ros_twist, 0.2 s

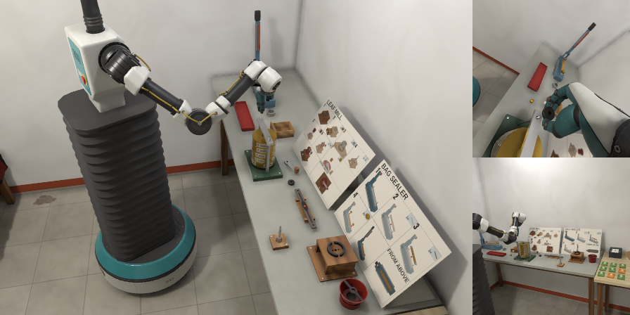R 520 -349 265, 0 0 -100, 52 85 0, 23, tips 15 28 124, 24 65 125, 7 65 125, -10 43 56, -22 42 51. Base. Camera -392 -1488 1215, 43 63 -65, 82 -57 0

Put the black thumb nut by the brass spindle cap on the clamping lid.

twist: {linear: {x: -0.003, y: -0.005, z: -0.058}, angular: {x: 0.00, y: 0.00, z: 0.00}}
gripper: {position: 0.008}
thumb: {thumb_x: 0.000, thumb_y: 0.000, thumb_z: 0.000}
index: {index_x: 0.000, index_y: 0.000, index_z: 0.000}
middle: {middle_x: 0.000, middle_y: 0.000, middle_z: 0.000}
ring: {ring_x: 0.000, ring_y: 0.000, ring_z: 0.000}
little: {little_x: 0.000, little_y: 0.000, little_z: 0.000}
cmd_vel: {linear: {x: 0.000, y: 0.000}, angular: {z: 0.00}}
